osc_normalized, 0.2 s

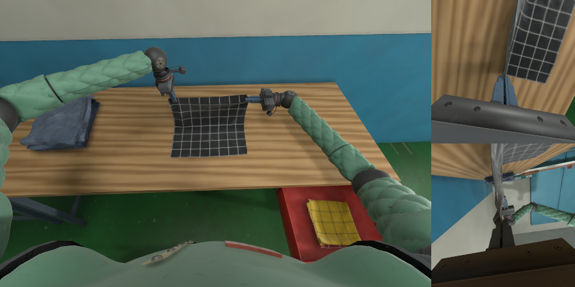R 833 -156 975, -3 100 4, -100 -3 -6, 2. L 817 198 991, 5 -16 -99, -100 -3 -4, 2. Base. Head 0 54. Camera 140 0 1584, 57 0 -82, 0 -100 0

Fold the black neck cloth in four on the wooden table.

[-0.155, -0.004, 0.003, -0.014, -0.091, 0.026, 1.00, -0.171, -0.006, 0.002, 0.002, -0.057, -0.001, 1.00, 0.000, 0.000, 0.000, 0.000, 0.000]
